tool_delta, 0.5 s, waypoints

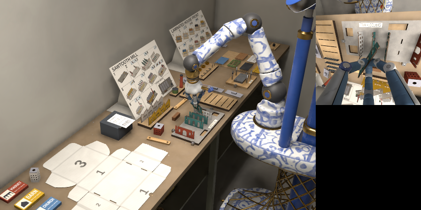R 174 1072 1736, 13 97 21, -86 21 -47, 0, tips 0 -9 147, 6 4 146, -5 5 146. Base. Camera 1180, -1 53 85, 100 1 0

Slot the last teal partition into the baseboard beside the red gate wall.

R558575497508497458502t500513492i485490489m516489489 B500500500
